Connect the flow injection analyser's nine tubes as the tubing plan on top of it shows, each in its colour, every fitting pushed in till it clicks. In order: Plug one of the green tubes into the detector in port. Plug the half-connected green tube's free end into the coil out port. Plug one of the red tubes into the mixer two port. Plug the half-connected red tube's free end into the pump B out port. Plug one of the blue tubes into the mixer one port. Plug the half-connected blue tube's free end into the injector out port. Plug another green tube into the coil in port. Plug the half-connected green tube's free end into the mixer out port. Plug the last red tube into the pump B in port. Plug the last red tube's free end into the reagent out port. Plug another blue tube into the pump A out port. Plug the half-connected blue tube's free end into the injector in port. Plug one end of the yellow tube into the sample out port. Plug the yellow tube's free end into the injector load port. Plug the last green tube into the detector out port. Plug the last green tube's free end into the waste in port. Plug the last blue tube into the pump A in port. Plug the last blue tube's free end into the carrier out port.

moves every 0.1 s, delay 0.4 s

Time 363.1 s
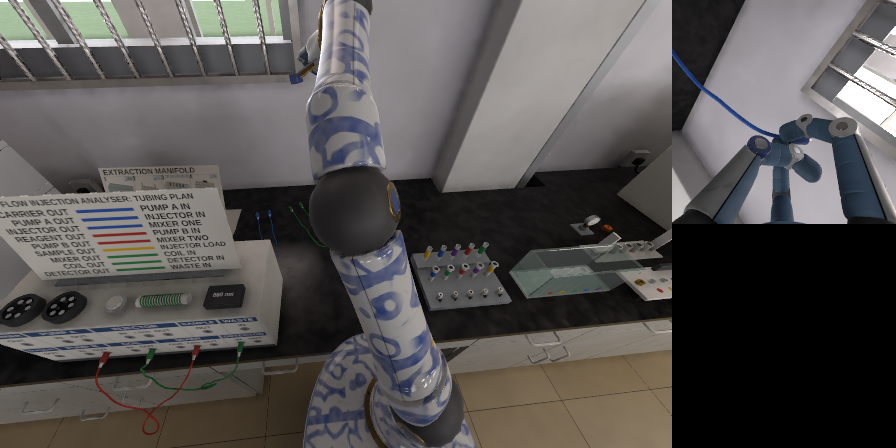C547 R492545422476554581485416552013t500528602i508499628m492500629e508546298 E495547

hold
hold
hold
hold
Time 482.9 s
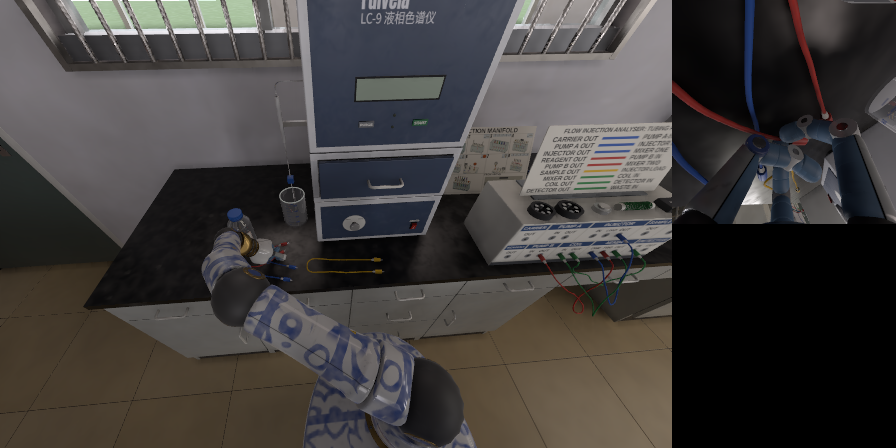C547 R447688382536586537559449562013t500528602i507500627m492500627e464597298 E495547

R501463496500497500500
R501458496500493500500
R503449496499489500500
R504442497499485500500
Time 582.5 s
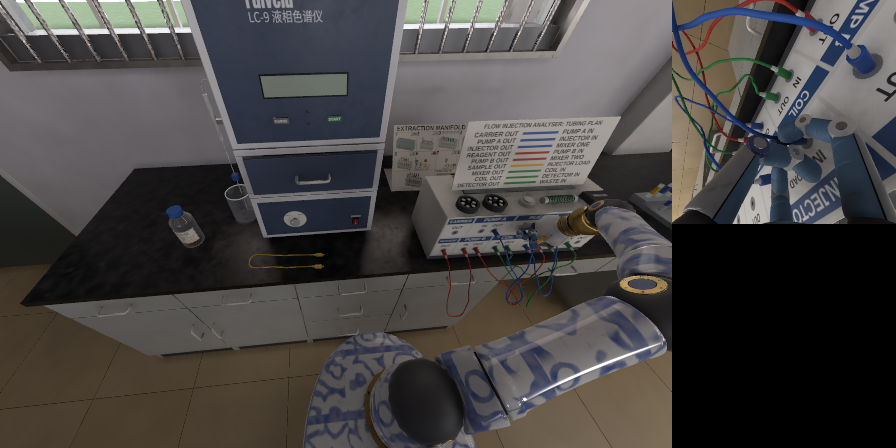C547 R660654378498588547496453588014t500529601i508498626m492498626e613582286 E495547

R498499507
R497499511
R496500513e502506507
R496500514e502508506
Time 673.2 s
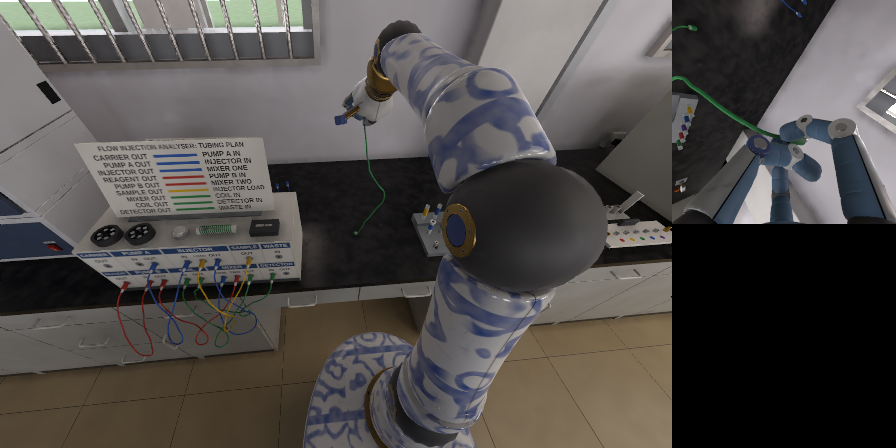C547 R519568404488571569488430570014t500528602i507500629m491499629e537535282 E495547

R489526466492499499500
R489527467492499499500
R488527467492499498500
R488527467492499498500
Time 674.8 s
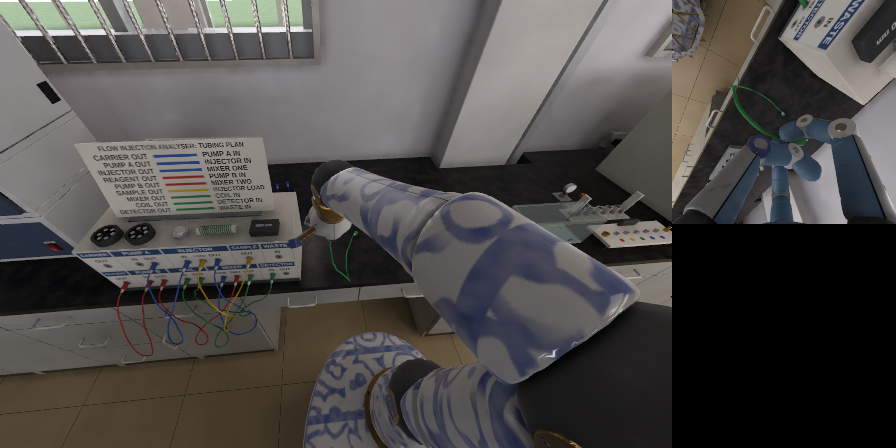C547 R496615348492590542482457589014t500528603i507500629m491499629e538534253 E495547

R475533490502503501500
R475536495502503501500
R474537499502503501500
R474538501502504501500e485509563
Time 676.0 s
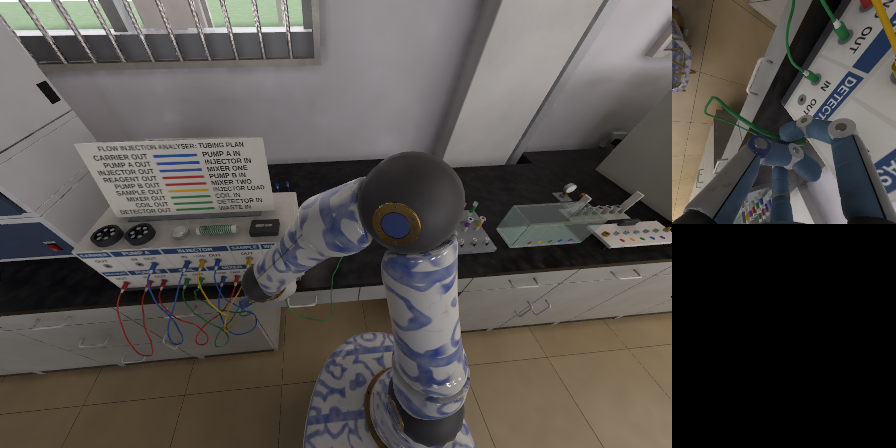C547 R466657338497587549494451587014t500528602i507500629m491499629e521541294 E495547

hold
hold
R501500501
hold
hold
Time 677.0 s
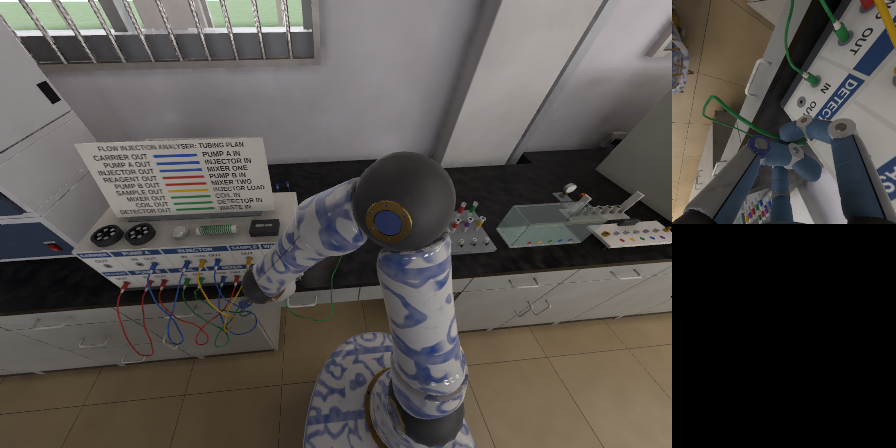C547 R466657339496587550494450586014t500528602i507500629m491499629e520541296 E495547

R491524510498497500500
R492526509498497500500
R495525507
R497522505
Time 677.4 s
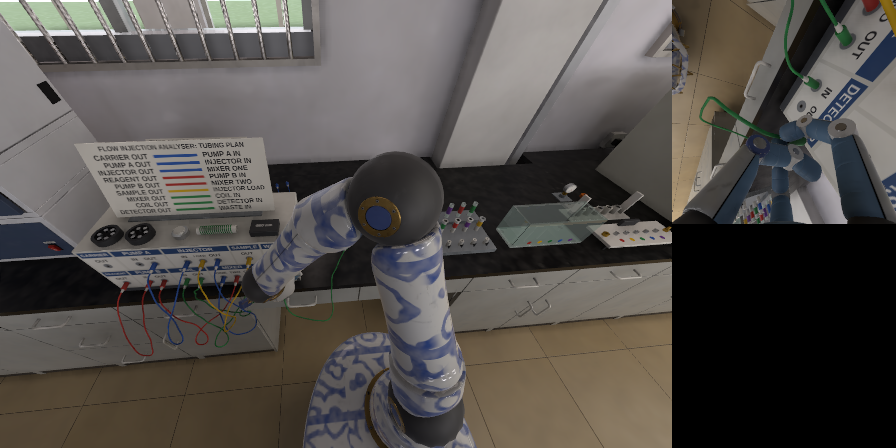C547 R465659340496587549494451587014t500528602i507500629m491499629e519543299 E495547

R498518503
R500511502
hold
hold
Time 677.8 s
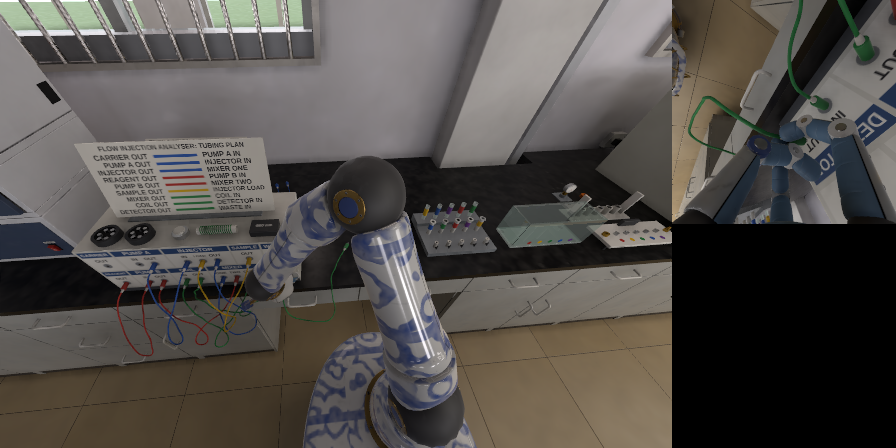C547 R461672344495588547490453588014t500528603i507500629m491499629e513550308 E495547

hold
hold
R499501502
R499501505
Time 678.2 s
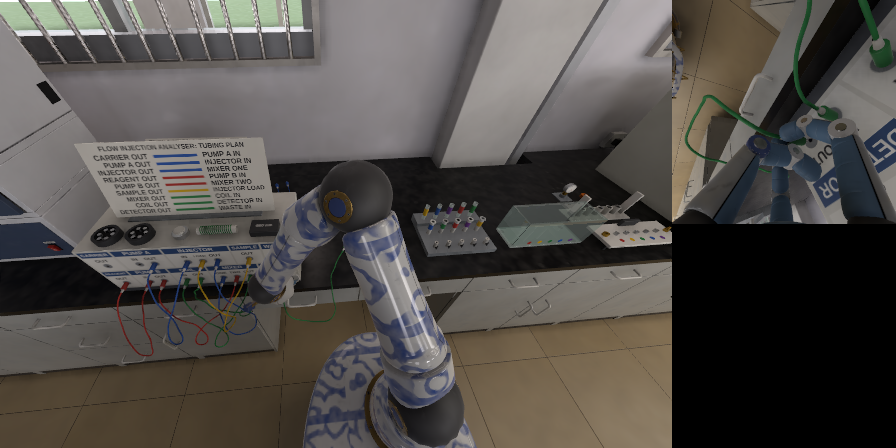C547 R461676344495588547490453588014t500528602i507500629m491499629e510553311 E495547

R500501507
R501501507
R501501506
R501501505
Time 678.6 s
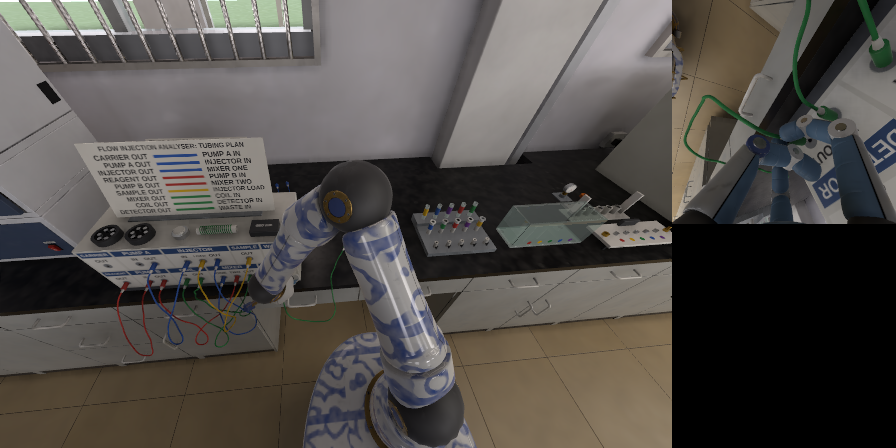C547 R461676345495588547490453588014t500528602i507500629m491499629e510553312 E495547

R501501505
R501500505
R500499505
R500498505
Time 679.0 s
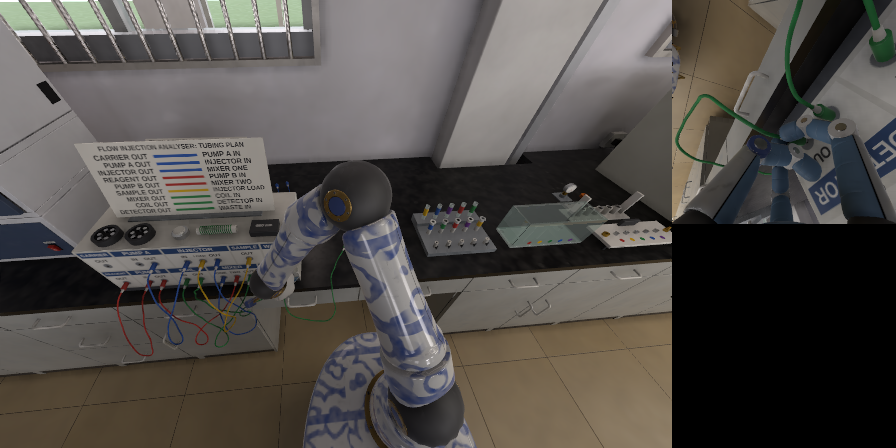C547 R461676348495588547490453588014t500528602i507500629m491499629e510554313 E495547

R500498505
R500499505
hold
hold
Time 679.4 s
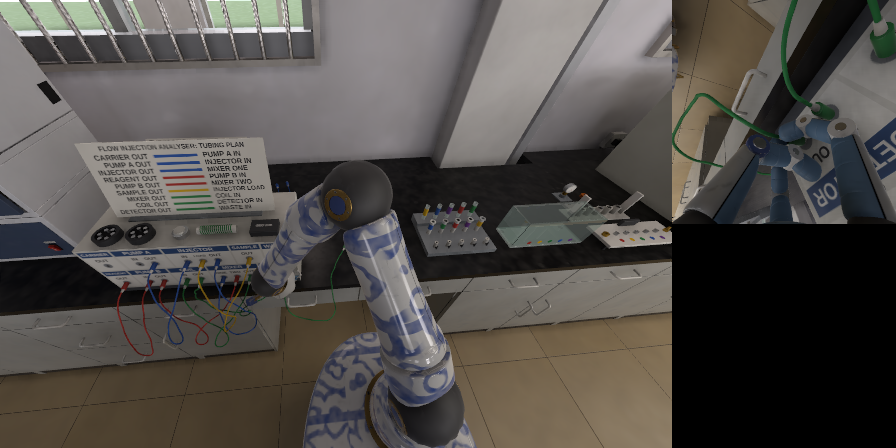C547 R461676349495588547490453588014t500528602i507499628m491498628e511555314 E495547

hold
R500500506
R501500510
R501500512
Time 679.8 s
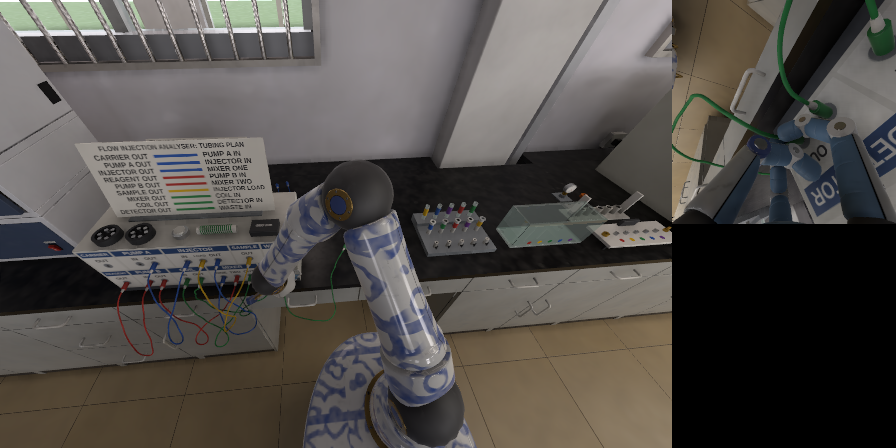C547 R461676350495588547490453588014t500528602i508497628m491497627e511555314 E495547

R501500513
R501500513
R501501511
hold
R501500508
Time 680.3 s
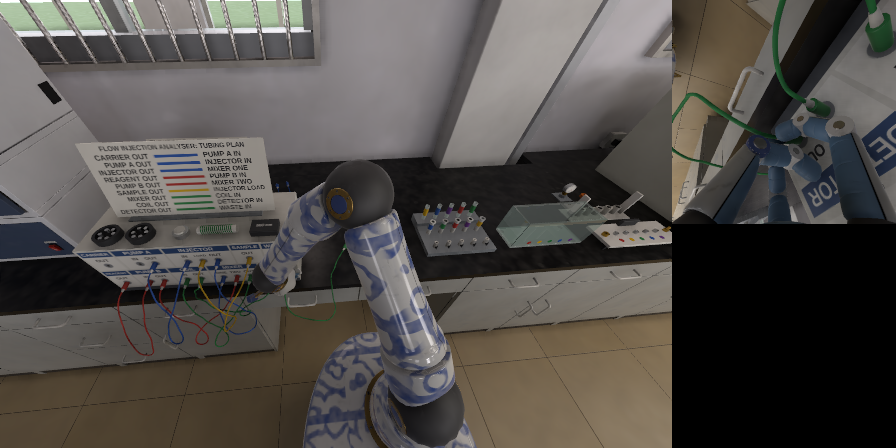C547 R461676352495588547490453588016t500528602i508494626m491494626e511555315 E495547

R500500503t500498496
R499500498t500498497e502501502
R500500495e502500501
R500500494
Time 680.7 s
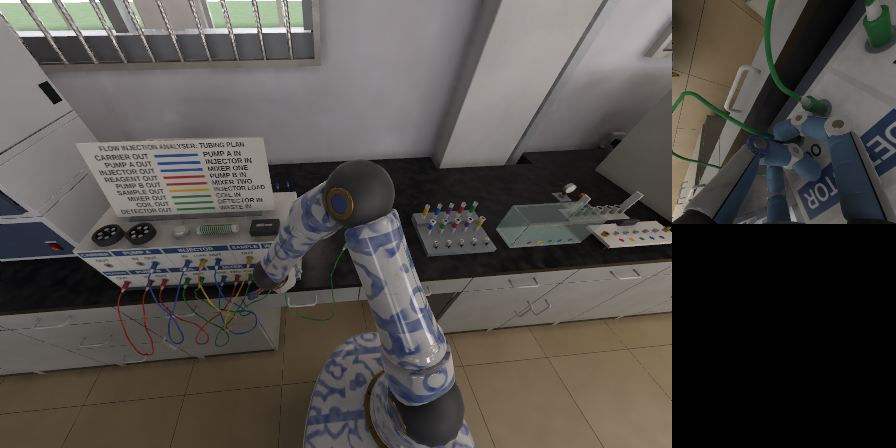C547 R461676353495588547490453588017t500528603i508493626m492492625e511555315 E495547

R500500496
hold
R501500499
hold
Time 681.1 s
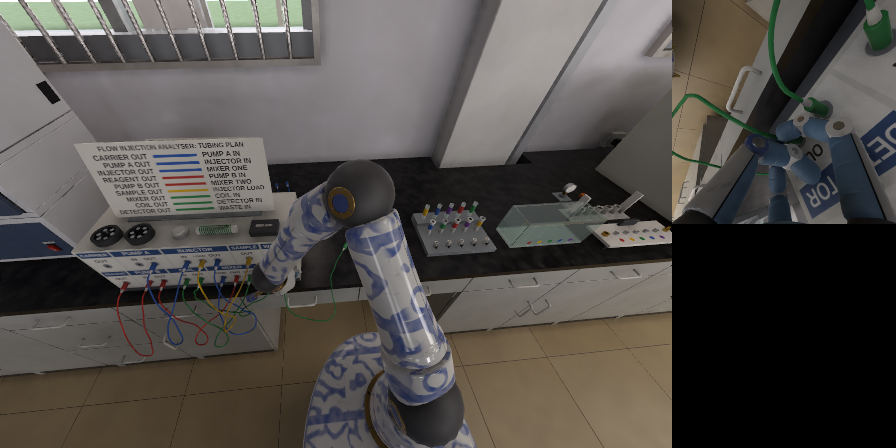C547 R461676352495588547490453587014t500526600i507496627m491495627e512555315 E495547

hold
Rt500502502i506503507m494503506
Rt500502500i515510510m485510510
Ri514512509m487513509
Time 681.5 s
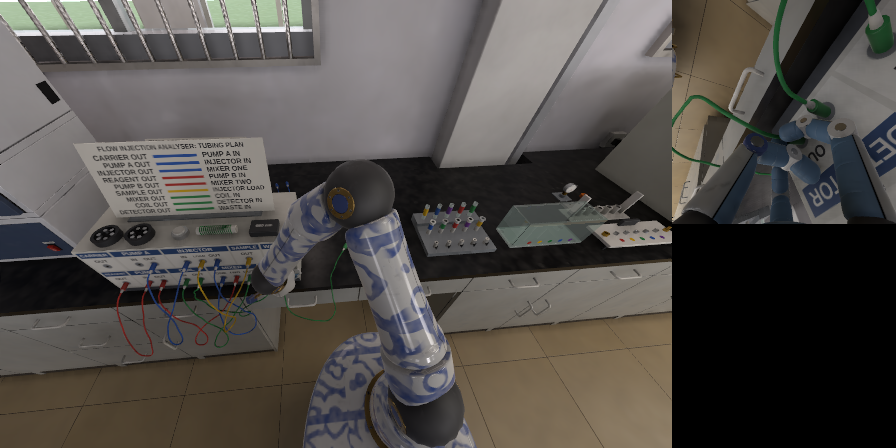C547 R461676350495588547490453588012t500526600i507500629m491499629e511555314 E495547

Ri515513508m486516508
Ri508507506m497505505
Rt500500501i503501504m501498503
Rt500500502i498494503m504494501
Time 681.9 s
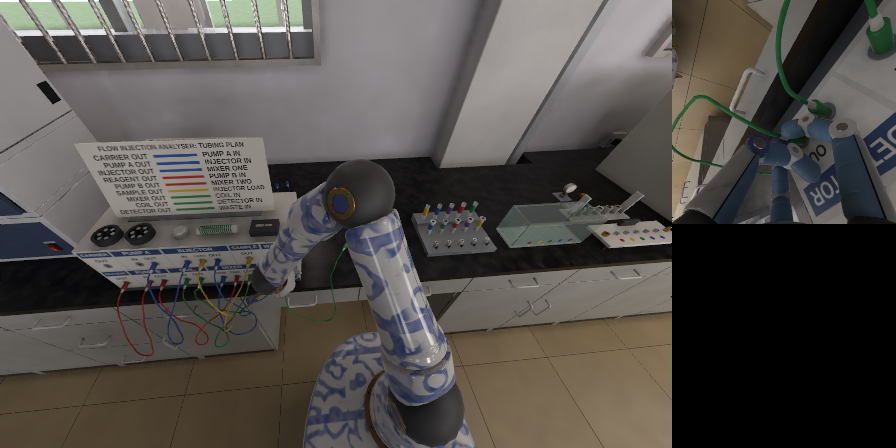C547 R461676350495588547490453588020t500528601i512503635m486502634e511555314 E495547

Ri496490502m504495500
Ri496487501
Rt500500501i496486498
Ri499491497
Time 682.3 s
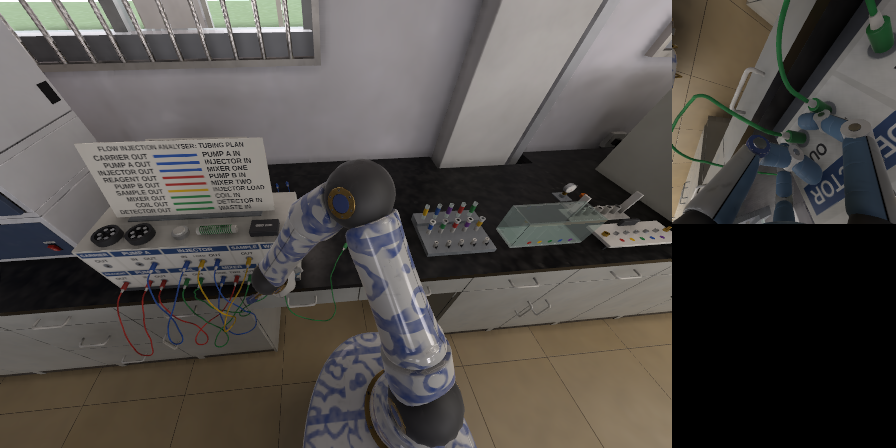C547 R461676350495588547490453588038t500528600i522514642m476513642e512555314 E495547

Ri504500497
R499499500i506509499
R499493498i503514499
R500487497i503518500
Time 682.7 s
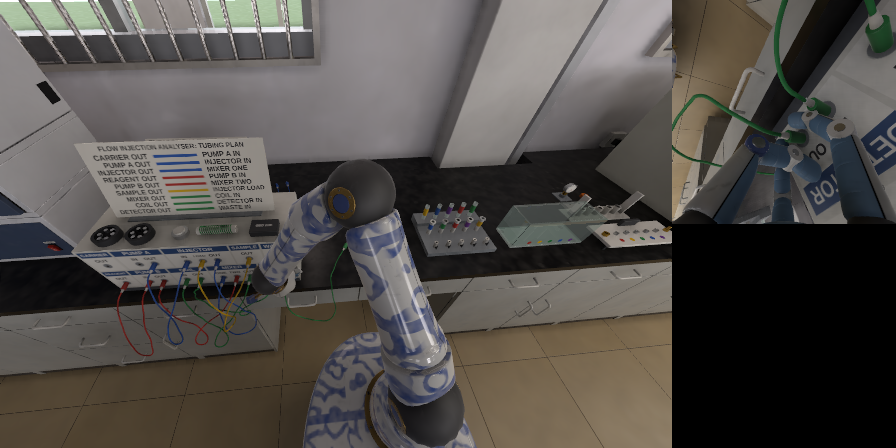C547 R461676350495588547490453588028t500528602i516502644m480508642e512555314 E495547

R501482495i503510502m501500501
R501480493i500499504m502501503
R500479490i496492503
R500481490i496493503m502501503
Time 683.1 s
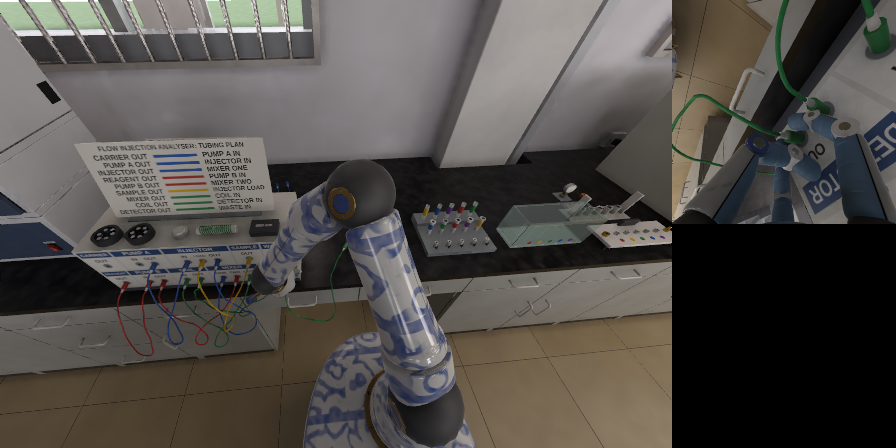C547 R461676350495588547490453588028t500528603i517504640m480508642e512554314 E495547

R501488494i498497503
R501495498
hold
Rm501500500
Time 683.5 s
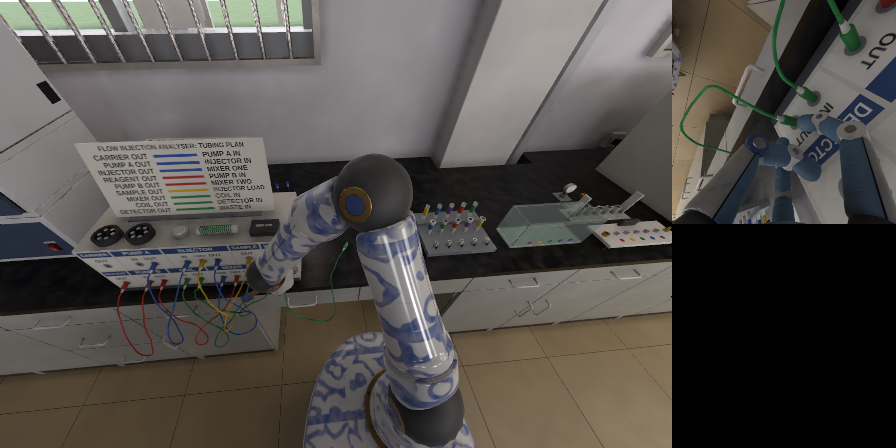C547 R461667347495588547490453588031t500528602i518513644m481509644e515549308 E495547

hold
hold
R510497500500502500500t500479519i512506498m489507498
R522494499500504500500t500460528i497498486m502499487
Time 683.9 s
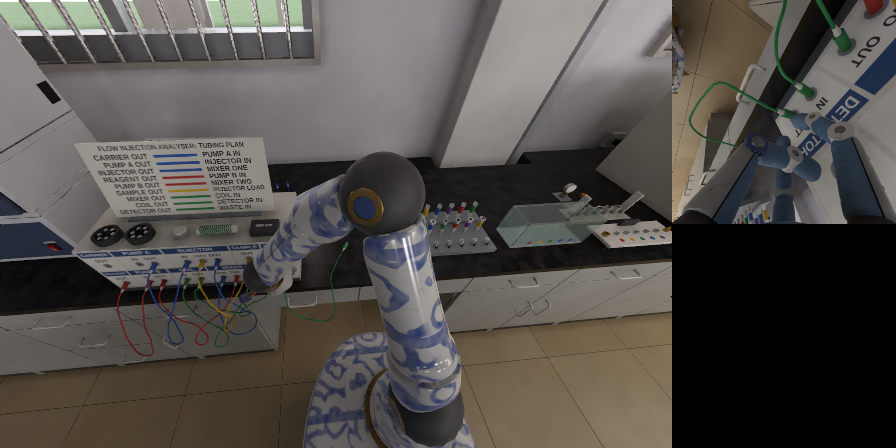C547 R462663345495588547490453588029t500528602i517510647m483510646e517547305 E495547

R533490499501507500500t500459526i497498486m503498487
R540489500501509500500t500474512
R544490505501510500500i500500497
R545492512501511500500
R543497522501512499500
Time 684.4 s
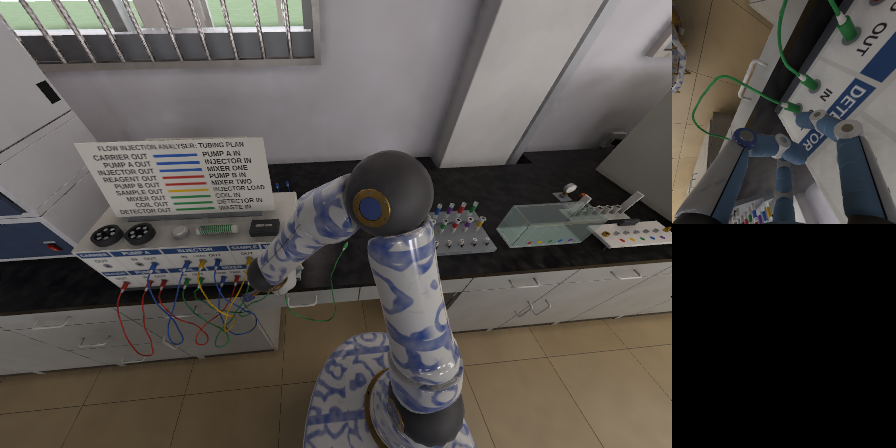C547 R465663345496588547492453588027t500517615i521512645m479512645e519545302 E495547

R540501530500512499500
R537503535500511499500
R536504536501511499500
R528506533502510500500
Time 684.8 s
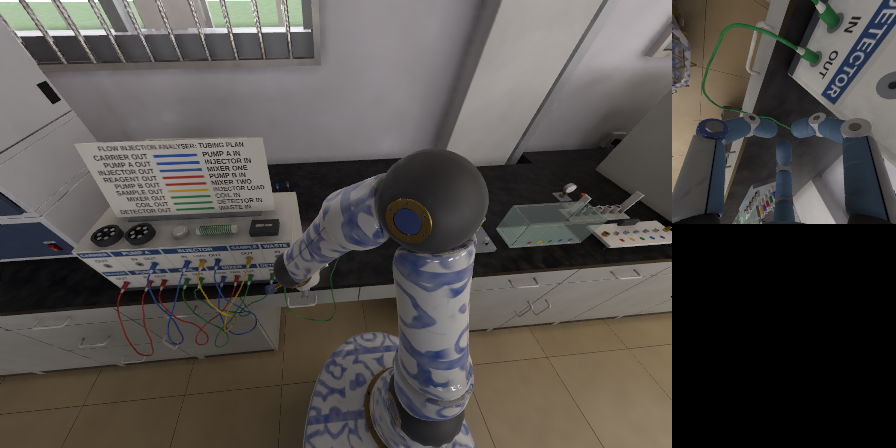C547 R482659347501587549503451587019t500483633i515509633m485509633e526539293 E495547

R520509531501509500500e506511524
R513512528501507499500e503514527
R508515526501506499500
R504516525501506500500
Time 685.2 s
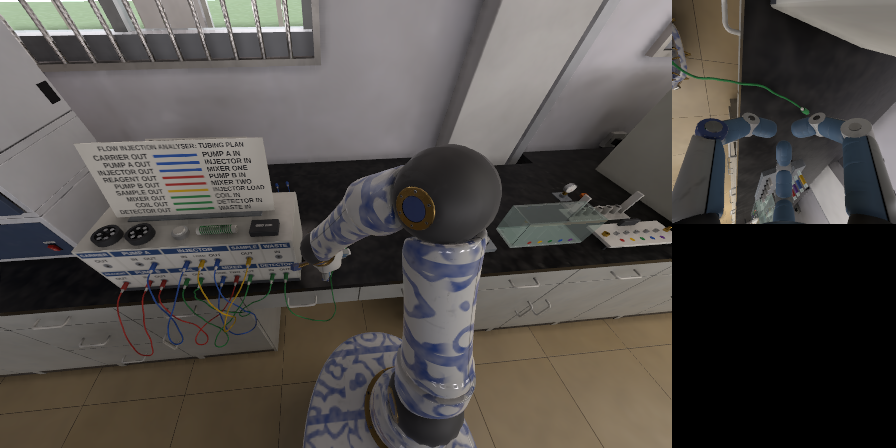C547 R499659360510587548518451585019t500482633i516509633m484509633e530540298 E495547

R502517525501506500500
R501519526502505499500
R500519526502505499500
R500517523501505500500
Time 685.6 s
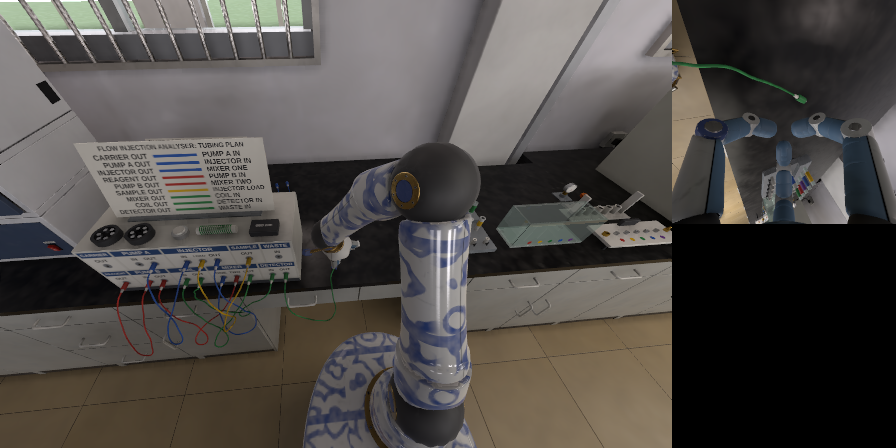C547 R508664374517587547529450582019t500482633i516509633m484509633e532546309 E495547

R501514520501504500500
R500508512501502500500
R499503504
hold
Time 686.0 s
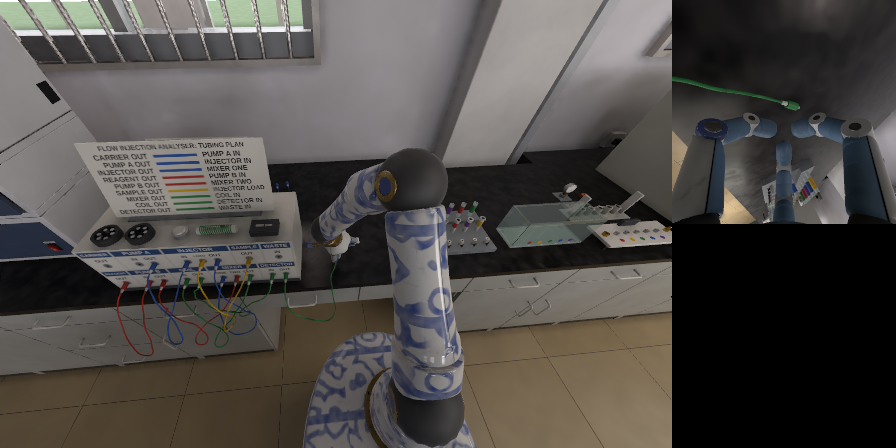C547 R509672385521586546535449579019t500482633i516509633m484509633e529554320 E495547

hold
hold
hold
R499499500
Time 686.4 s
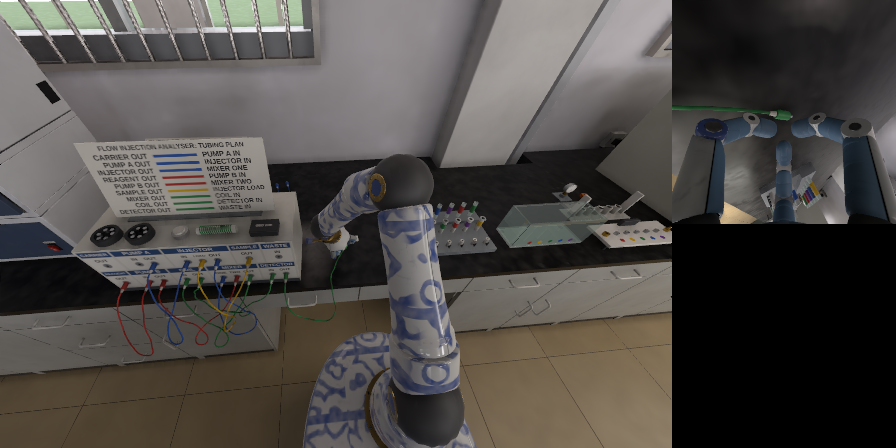C547 R509676391523586546538449577019t500482633i516509633m484509633e528559325 E495547

hold
hold
hold
Rt500510507
Rt500515501
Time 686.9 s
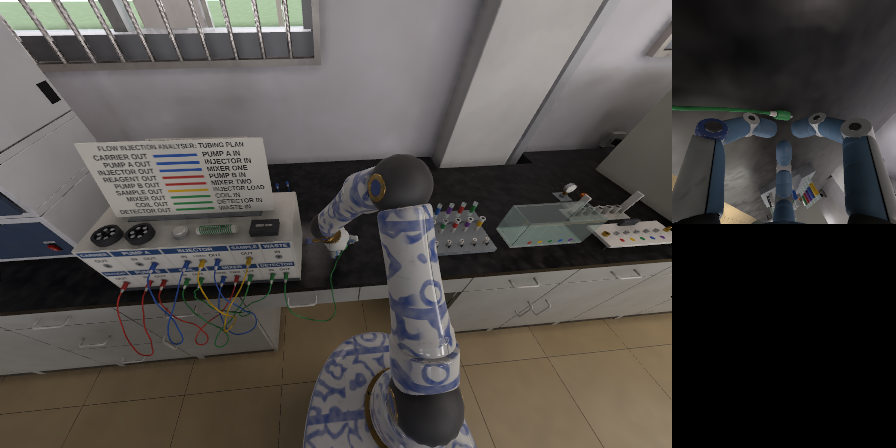C547 R509676391523586546538448577019t500482633i516509633m484509633e528559325 E495547

Rt500522490
Rt500523484
Rt500521483
Rt500519480
Rt500515481
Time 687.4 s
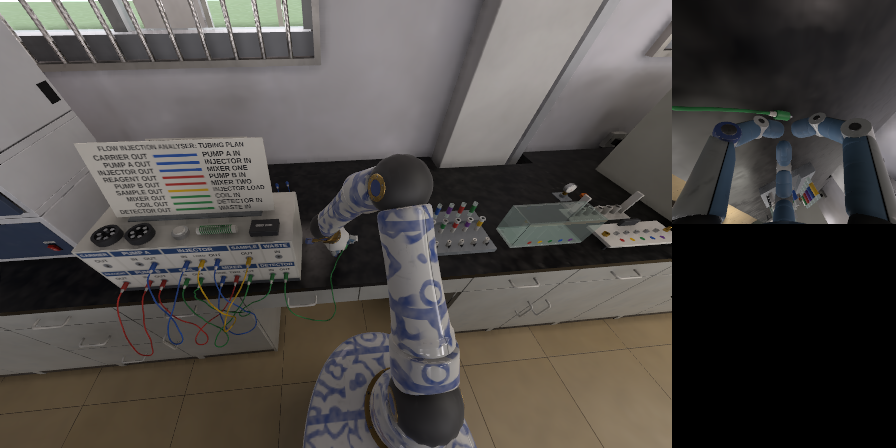C547 R509676391523586546538448577012t500494636i516509633m484509633e528559325 E495547

Rt500509487
hold
hold
R502508498500498500500
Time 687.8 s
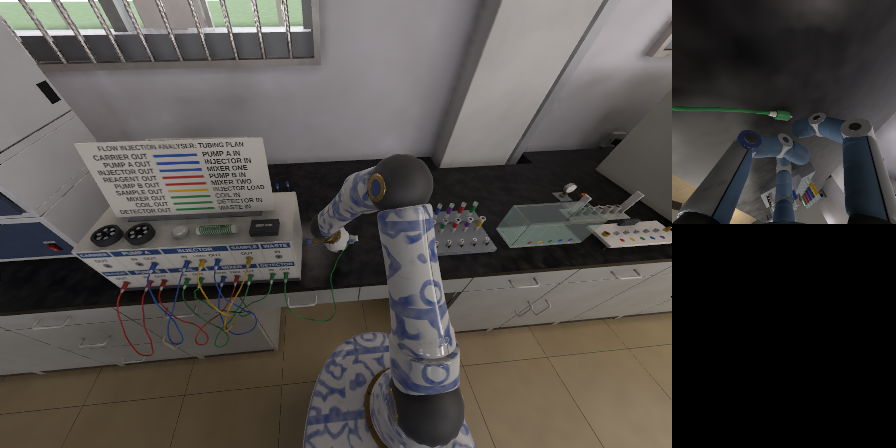C547 R509676391523586546538448577022t500522612i516509633m484509633e528559325 E495547

R504517498500497500500
R504521498500497500500
R503521498
R502518498500499500500
